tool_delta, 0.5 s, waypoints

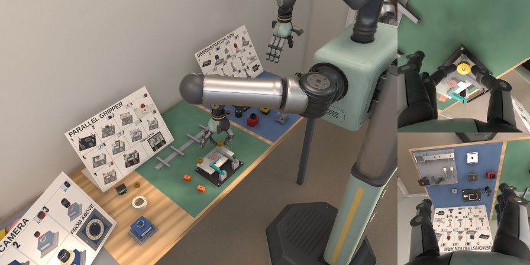R 312 756 1346, 0 100 0, -70 0 -72, 126, tips 0 -75 145, 23 74 147, 0 74 147, -23 74 147. L 4 1019 1047, 0 100 -1, 100 0 -8, 28, tips 0 24 144, 23 -79 144, 0 -22 145, -23 -80 144. Base. Camera 1098, -6 67 74, 100 9 0

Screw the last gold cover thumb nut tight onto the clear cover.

R500500500500500500500i500500500m500500500r500500500 L500501498500500412504t500501501i500479488m500498501r500479487 B500500500
